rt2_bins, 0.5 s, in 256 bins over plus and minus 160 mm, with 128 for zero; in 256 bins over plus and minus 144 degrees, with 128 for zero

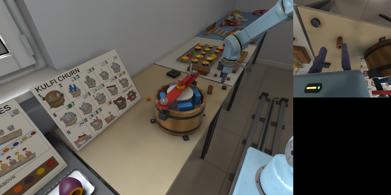R 388 -380 107, 5 2 -100, -42 91 0, 41. Base. Camera 243 393 564, 52 -59 -62, -78 -62 -6

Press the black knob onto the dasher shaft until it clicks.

0 122 74 99 127 130 132 110 128 128 128
